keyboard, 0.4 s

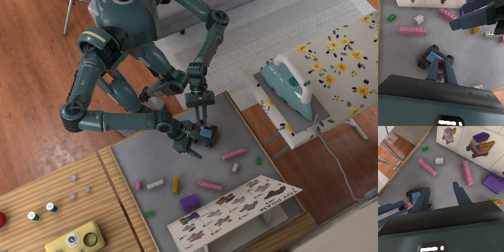R 58 1263 518, 63 76 -16, -25 0 -97, 57. L 67 1290 643, 11 72 -69, -99 0 -15, 15. Base. Camera 1391, 1 90 44, 100 -1 0

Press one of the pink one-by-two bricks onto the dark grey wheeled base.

R> a1 f8 w59 e1 l1 x50 L> d36 f3 s26 e15 x15
